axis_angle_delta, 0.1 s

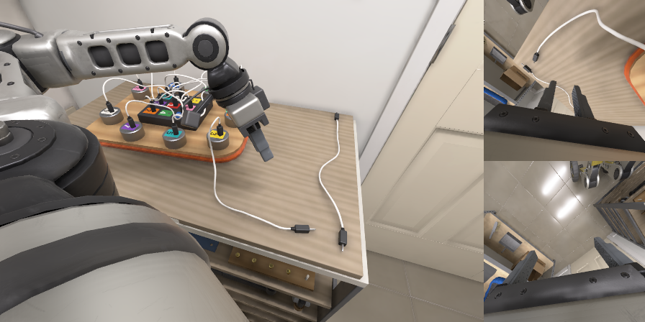R 343 -381 292, 0 0 -100, 0 100 0, 110. L 345 286 139, 27 -35 -90, 41 88 -22, 32. Base. Head 49 44. Camera 94 62 424, 48 55 -69, 75 -66 0

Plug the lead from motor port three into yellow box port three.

right position: 0.0 0.0 0.0
left position: -0.1 -4.8 -2.7; rotation: 0.20 -0.23 -0.95 18.1
base: 0.0 0.0 0.0
head: -0.1 0.0
